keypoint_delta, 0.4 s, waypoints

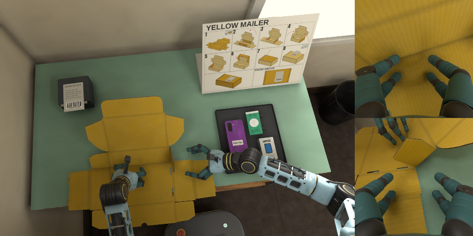R 69 1068 186, -85 52 6, 7 -1 100, 70, tips 19 -43 131, 19 44 131, -19 43 131, -19 -43 131. L -153 1079 151, 9 91 41, 98 0 -22, 48, tips 19 32 131, 19 -32 131, -19 -32 131, -19 32 131. Base. Camera 1104, 1 95 32, 100 -1 0

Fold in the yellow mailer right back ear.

R504523582479465516487465507t500500500i500500500m500500500r500500500 L501511499495500502504500500t500500500i500500500m500505501r500500502 B500500500
